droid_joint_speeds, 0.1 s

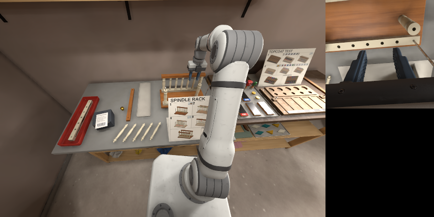R joints 1 32 82 0 67 -10, 656 -11 235, -1 0 -100, 15 -99 0, 42. Torso joints 482. Base. Camera -1 156 706, 62 5 -79, 8 -100 0

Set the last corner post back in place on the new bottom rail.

[0.33, 0.35, -0.37, 0.00, 0.02, -0.33, 0.62, 0.000, 0.000, 0.000, 0.00]
